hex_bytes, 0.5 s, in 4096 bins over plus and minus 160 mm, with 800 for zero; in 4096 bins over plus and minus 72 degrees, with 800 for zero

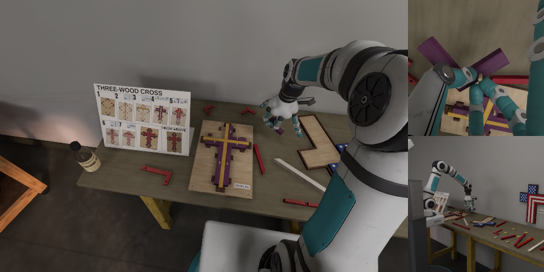R 280 598 517, 1 100 8, -77 5 -63, 8, tips 0 -12 146, 98 -32 141, 6 9 146, -7 10 145, -92 -30 144. Base. Camera 705, 0 80 61, 100 0 0

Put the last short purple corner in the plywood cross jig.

6E28CF74789F6BFB88FFF80080080080C8087F6800800800800800800822809811800800800
